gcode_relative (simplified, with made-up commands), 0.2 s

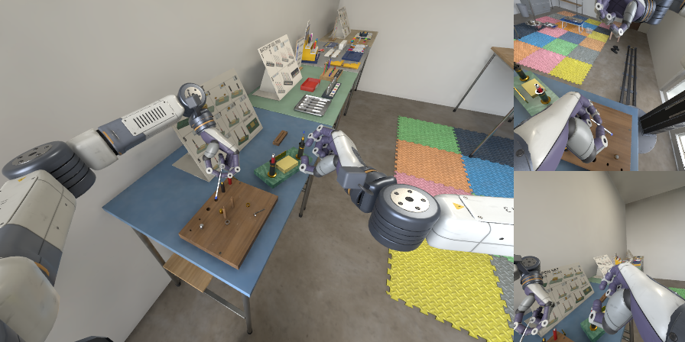R 504 -10 1060, 45 72 -54, 84 -14 52, 10, tips 18 29 106, 18 65 108, 6 44 74, -10 40 66, -21 39 60. L 491 190 945, -69 -1 -72, -27 93 24, 0, tips 18 -35 106, 19 -52 108, 7 -44 67, -10 -42 59, -22 -40 54. Head 12 44. Camera 131 17 1347, 71 15 -69, 20 -98 0

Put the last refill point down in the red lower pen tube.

T1 G91 G1 X0.0 Y0.0 Z0.0 A0.0 B0.0 C0.0 S10.8
T2 G91 G1 X6.5 Y-9.5 Z7.4 A0.6 B5.2 C6.1 S0.6
